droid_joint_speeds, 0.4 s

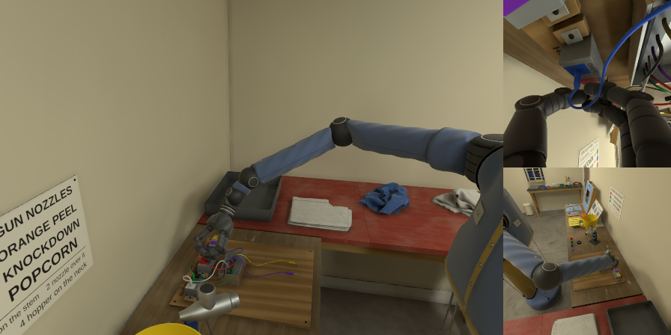R joints 86 47 -110 81 -24 25 -24, 949 -217 66, 27 69 -67, -93 36 0, 0, tips 0 -12 159, 15 4 158, -15 2 157. Torso joints 795. Base. Camera 511 789 842, 23 -91 -36, -97 -25 1

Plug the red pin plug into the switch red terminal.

[-0.03, -0.02, 0.00, -0.04, 0.02, 0.01, -0.02, 1.00, 0.000, 0.000, 0.000, 0.000, 0.002, 0.002, 0.000, 0.000, 0.000, 0.000, 0.000, 0.000, 0.000]
